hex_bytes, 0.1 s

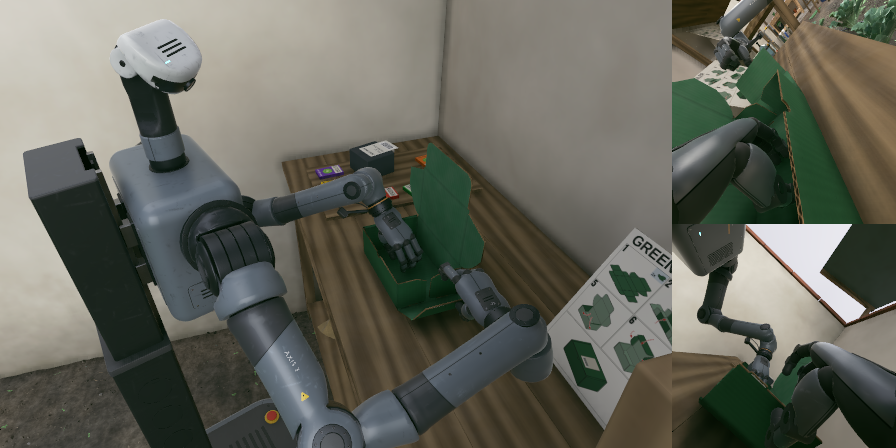R 201 669 697, -16 64 75, -27 -76 59, 30, tips 18 16 110, 27 80 112, 6 44 75, -13 40 67. L 116 772 928, 19 98 7, -51 4 86, 38, tips 17 -20 124, 26 -75 125, 6 -74 124, -15 -75 121. Base. Camera 1613, -4 57 82, 100 6 0

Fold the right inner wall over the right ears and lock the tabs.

7F58A684C7EB805802ADD800800800800800800800800800800800800800800800800800800C28800800800800800800800800800800800800800800800
